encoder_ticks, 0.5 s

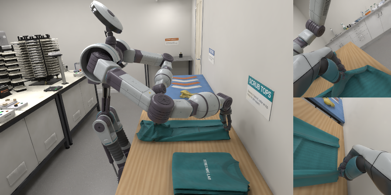R joints 70 34 -74 74 75 -50 -33, 802 -120 79, 12 -15 -98, 43 90 -8, 0, tips 19 48 154, 30 63 155, 5 62 154. L joints 84 37 -114 130 36 -23 26, 328 -117 129, 1 -28 -96, 0 96 -28, 0, tips 21 -49 153, 31 -64 155, 6 -64 154. Torso joints 559. Base. Camera 436 -1324 763, -13 93 -35, 99 11 -7
2845,2430,1211,2894,2903,1478,1676,0,19,48,154,30,63,155,5,62,154,2999,2468,752,3529,2457,1785,2347,0,21,-49,153,31,-64,155,6,-64,154,559,0,0,2048

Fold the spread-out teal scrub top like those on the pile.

2863,2373,1176,2858,2847,1442,1739,0,23,67,147,29,48,150,6,57,152,2972,2553,703,3507,2401,1921,2310,0,26,-84,137,28,-38,143,7,-53,148,559,0,0,2048
